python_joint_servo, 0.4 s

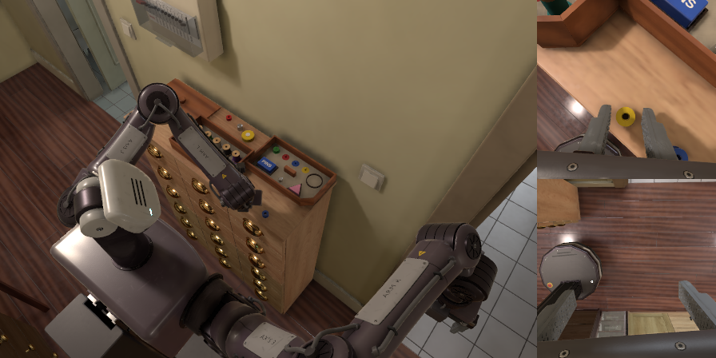R joints 7 140 -15 96 -78 49 91, 348 -530 278, 0 0 -100, 0 -100 0, 110. L joints 117 0 -124 112 -72 -4 49, 446 56 36, 40 26 -88, 54 -84 0, 32. Torso joints 883. Base. Camera -11 -401 1087, 44 35 -83, 59 -80 -2
right.servo_j([0.120, 2.446, -0.262, 1.681, -1.367, 0.852, 1.596])
right.gripper.move(0.110)
left.servo_j([2.049, 0.008, -2.158, 1.955, -1.250, -0.078, 0.863])
left.gripper.move(0.032)
torso.move(0.883)
base.move(0.000, 0.000, 0.000)

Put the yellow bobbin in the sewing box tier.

left.servo_j([2.006, -0.015, -2.187, 1.934, -1.236, -0.121, 0.877])
